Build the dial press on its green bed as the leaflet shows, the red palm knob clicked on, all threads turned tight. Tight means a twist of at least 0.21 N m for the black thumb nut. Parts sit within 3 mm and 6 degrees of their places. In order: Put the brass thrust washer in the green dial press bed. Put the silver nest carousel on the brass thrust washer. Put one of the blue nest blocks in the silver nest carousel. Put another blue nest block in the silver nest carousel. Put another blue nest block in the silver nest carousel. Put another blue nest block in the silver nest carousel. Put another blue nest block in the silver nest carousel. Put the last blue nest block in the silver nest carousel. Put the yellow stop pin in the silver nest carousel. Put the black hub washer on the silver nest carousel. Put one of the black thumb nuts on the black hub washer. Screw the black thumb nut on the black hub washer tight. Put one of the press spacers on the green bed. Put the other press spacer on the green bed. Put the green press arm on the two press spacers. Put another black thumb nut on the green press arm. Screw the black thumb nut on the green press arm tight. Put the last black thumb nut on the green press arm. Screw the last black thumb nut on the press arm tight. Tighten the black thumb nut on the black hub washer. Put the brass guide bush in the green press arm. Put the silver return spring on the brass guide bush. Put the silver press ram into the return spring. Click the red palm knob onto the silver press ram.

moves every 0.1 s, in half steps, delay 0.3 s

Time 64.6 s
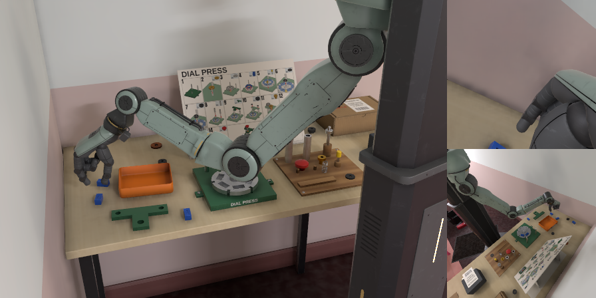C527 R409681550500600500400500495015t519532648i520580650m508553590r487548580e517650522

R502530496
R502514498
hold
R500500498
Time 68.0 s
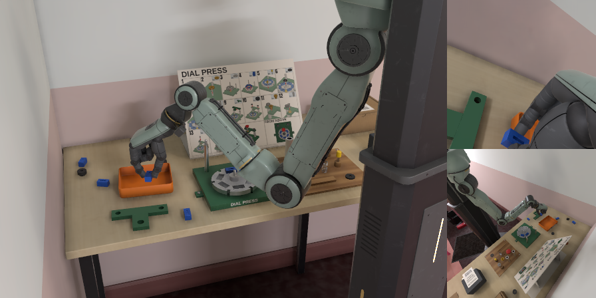C527 R450673550499600500401499512003t519541648i521572650m509553577r487552567e546666515

R595506535500510498500
R591508538500510498500
R583510537500510498500
R571512534500508498500
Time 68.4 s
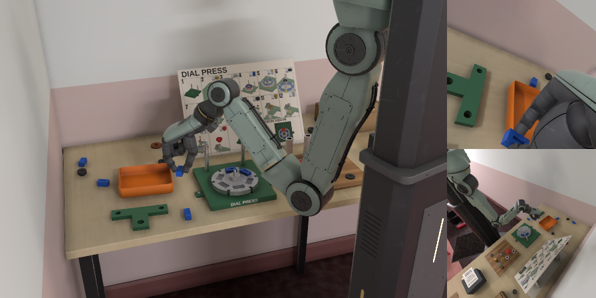C527 R472673555499600500402499520003t519541648i521572650m509553577r487552567e559670511

R558514529500506496500
R544514524500504496500
R529514515500504498500
R517514508
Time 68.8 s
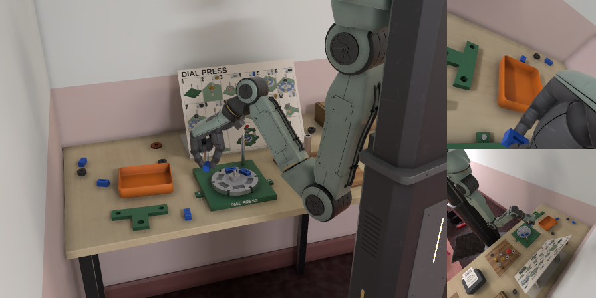C527 R490674563498600500404499526003t519541648i521572650m509553577r487552567e568671507

R508510503
hold
hold
hold
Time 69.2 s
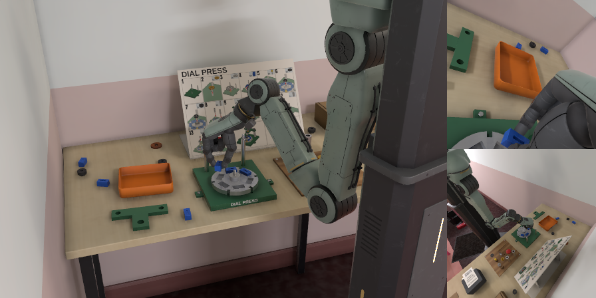C527 R497677568500600500404500529003t519541648i521572650m509553577r487552567e571672505

R502516496502504500500
R502528496502508502500
R502530496502506502500t503514496m500501499
R502524496
